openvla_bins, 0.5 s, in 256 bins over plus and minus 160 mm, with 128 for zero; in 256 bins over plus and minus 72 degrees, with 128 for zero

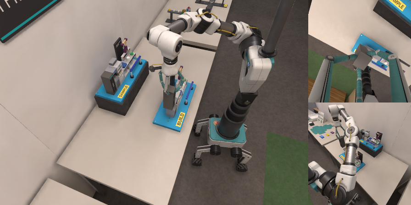R 76 -58 1000, 4 59 81, 35 -76 54, 44, tips 0 -16 197, 30 17 199, -31 16 199. Base. Camera 1084, -3 -60 -80

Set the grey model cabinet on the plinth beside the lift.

129 165 178 128 128 128 43 128 128 128 128 128 128 129 129 127 128 128 128
